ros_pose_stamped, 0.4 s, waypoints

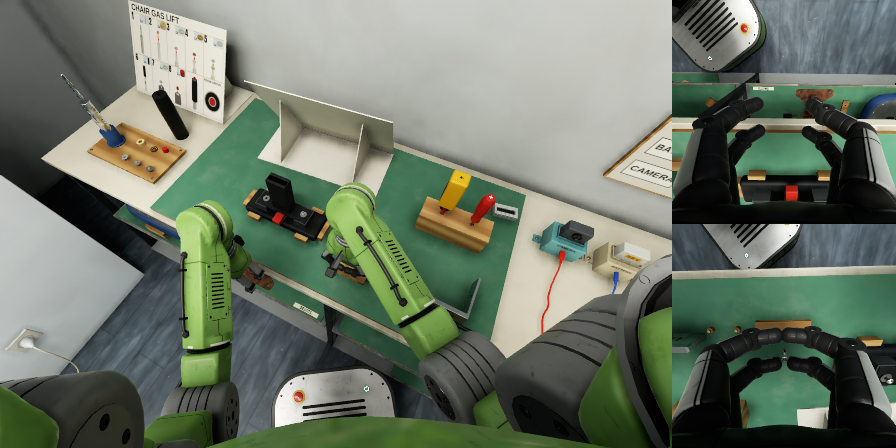R 397 -65 100, 0 0 -100, 54 84 0, 0, tips 18 -8 130, 18 5 130, -18 11 131, -18 -10 131. L 402 198 76, 0 0 -100, 55 83 0, 46, tips 18 31 147, 18 -31 147, -18 -31 147, -18 31 146. Base. Camera 99 -7 815, 50 -5 -86, -10 -99 0
right_pose: {position: {x: 0.3970, y: -0.0651, z: 0.0998}, orientation: {x: 0.282, y: 0.960, z: 0.002, w: 0.001}}
right_gripper: {position: 0.0000}
right_thumb: {thumb_x: 0.0184, thumb_y: -0.0079, thumb_z: 0.1300}
right_index: {index_x: 0.0184, index_y: 0.0054, index_z: 0.1300}
right_middle: {middle_x: -0.0184, middle_y: 0.0106, middle_z: 0.1307}
right_ring: {ring_x: -0.0184, ring_y: -0.0104, ring_z: 0.1308}
left_pose: {position: {x: 0.4023, y: 0.1976, z: 0.0763}, orientation: {x: 0.289, y: 0.957, z: 0.000, w: 0.002}}
left_gripper: {position: 0.0457}
left_thumb: {thumb_x: 0.0185, thumb_y: 0.0309, thumb_z: 0.1466}
left_index: {index_x: 0.0184, index_y: -0.0309, index_z: 0.1467}
left_middle: {middle_x: -0.0184, middle_y: -0.0307, middle_z: 0.1467}
left_ring: {ring_x: -0.0184, ring_y: 0.0307, ring_z: 0.1464}
base: {forward: 0.0000, left: 0.0000, turn_left: 0.000}

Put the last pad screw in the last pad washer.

right_pose: {position: {x: 0.3968, y: -0.0658, z: 0.1015}, orientation: {x: 0.282, y: 0.959, z: 0.003, w: 0.001}}
right_gripper: {position: 0.0001}
right_thumb: {thumb_x: 0.0184, thumb_y: -0.0074, thumb_z: 0.1296}
right_index: {index_x: 0.0184, index_y: 0.0042, index_z: 0.1294}
right_middle: {middle_x: -0.0184, middle_y: 0.0063, middle_z: 0.1286}
right_ring: {ring_x: -0.0184, ring_y: -0.0059, ring_z: 0.1286}
left_pose: {position: {x: 0.4023, y: 0.1977, z: 0.0779}, orientation: {x: 0.288, y: 0.957, z: 0.000, w: 0.002}}
left_gripper: {position: 0.0458}
left_thumb: {thumb_x: 0.0185, thumb_y: 0.0305, thumb_z: 0.1465}
left_index: {index_x: 0.0184, index_y: -0.0317, index_z: 0.1466}
left_middle: {middle_x: -0.0184, middle_y: -0.0315, middle_z: 0.1466}
left_ring: {ring_x: -0.0184, ring_y: 0.0314, ring_z: 0.1463}
base: {forward: 0.0000, left: -0.0001, turn_left: 0.000}
